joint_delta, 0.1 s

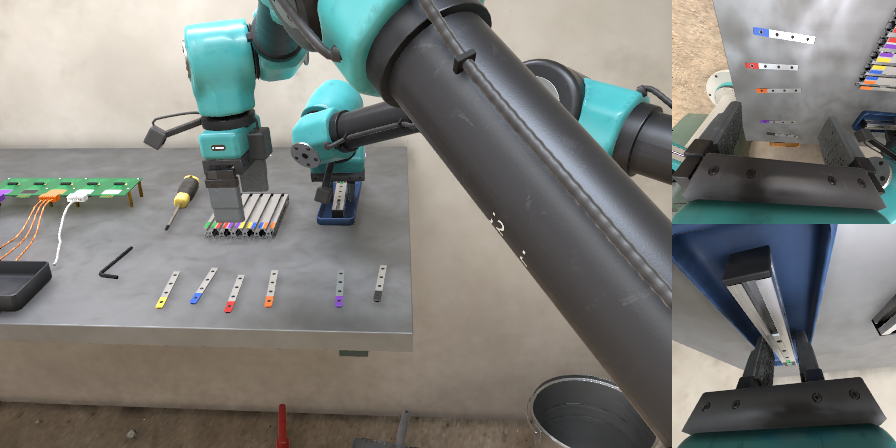R joints -10 80 36 -46 59 69, 916 -154 25, 32 -27 -91, 64 77 -1, 29. L joints -14 54 68 -18 66 -115, 755 126 139, -4 -5 -100, 68 -74 1, 94. Camera 38 476 463, 74 -52 -42, -59 -81 -4

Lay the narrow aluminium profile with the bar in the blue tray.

R497492502503506497500
